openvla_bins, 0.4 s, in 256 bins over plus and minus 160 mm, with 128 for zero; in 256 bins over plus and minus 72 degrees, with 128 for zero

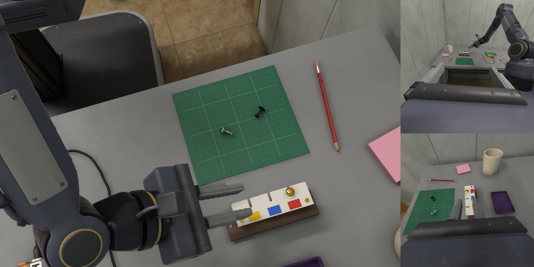R 51 94 535, 84 -5 54, 28 90 -35, 24. L -77 -616 651, 21 94 -28, -98 22 -2, 110. Camera 652, -6 -34 -94

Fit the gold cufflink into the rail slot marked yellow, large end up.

134 127 131 128 128 128 47 128 128 128 128 128 128 255
